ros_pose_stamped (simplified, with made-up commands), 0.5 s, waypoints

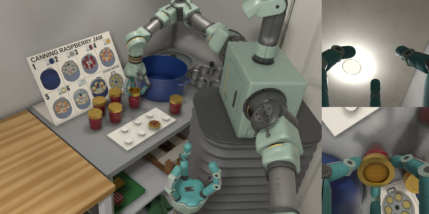R 413 -366 88, 0 0 -100, 96 -29 0, 52, tips 0 -32 146, 30 17 146, -30 18 146. L 301 391 394, 0 0 100, 11 -99 0, 72, tips 0 44 146, 38 -22 146, -38 -22 146. Base. Camera 441 919 926, -9 -81 -58, -100 8 6
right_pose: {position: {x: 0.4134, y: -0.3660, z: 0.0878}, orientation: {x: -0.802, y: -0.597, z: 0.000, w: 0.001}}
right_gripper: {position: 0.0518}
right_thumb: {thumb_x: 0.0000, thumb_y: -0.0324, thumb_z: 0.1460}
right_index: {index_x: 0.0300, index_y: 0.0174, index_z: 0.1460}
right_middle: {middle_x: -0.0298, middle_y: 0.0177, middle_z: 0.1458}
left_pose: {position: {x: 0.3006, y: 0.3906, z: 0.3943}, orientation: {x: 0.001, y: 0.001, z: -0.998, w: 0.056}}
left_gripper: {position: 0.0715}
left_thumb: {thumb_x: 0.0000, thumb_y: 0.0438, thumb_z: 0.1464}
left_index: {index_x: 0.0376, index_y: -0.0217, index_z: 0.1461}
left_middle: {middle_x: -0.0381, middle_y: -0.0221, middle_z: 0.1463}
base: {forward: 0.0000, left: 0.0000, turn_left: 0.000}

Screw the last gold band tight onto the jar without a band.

right_pose: {position: {x: 0.4132, y: -0.3661, z: 0.0843}, orientation: {x: -0.831, y: -0.557, z: 0.000, w: 0.001}}
right_gripper: {position: 0.0372}
right_thumb: {thumb_x: 0.0000, thumb_y: -0.0158, thumb_z: 0.1405}
right_index: {index_x: 0.0082, index_y: 0.0060, index_z: 0.1370}
right_middle: {middle_x: -0.0082, middle_y: 0.0062, middle_z: 0.1370}
left_pose: {position: {x: 0.3008, y: 0.3907, z: 0.3942}, orientation: {x: 0.001, y: 0.002, z: -0.998, w: 0.056}}
left_gripper: {position: 0.0717}
left_thumb: {thumb_x: 0.0000, thumb_y: 0.0435, thumb_z: 0.1464}
left_index: {index_x: 0.0379, index_y: -0.0218, index_z: 0.1461}
left_middle: {middle_x: -0.0378, middle_y: -0.0220, middle_z: 0.1463}
base: {forward: 0.0000, left: 0.0002, turn_left: 0.000}
